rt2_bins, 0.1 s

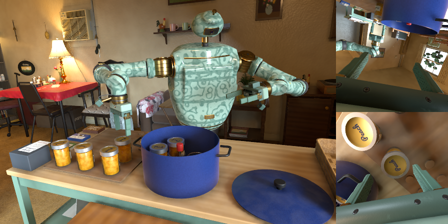R 388 -477 936, 1 -1 -100, -90 -44 0, 86. L 459 0 1044, 9 -98 -17, 100 9 1, 96. Base. Camera 1352 -452 1282, -94 17 -28, 19 98 -5

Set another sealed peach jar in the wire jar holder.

0 127 127 123 128 128 128 55 128 128 128 128 128 128 32 128 128 128
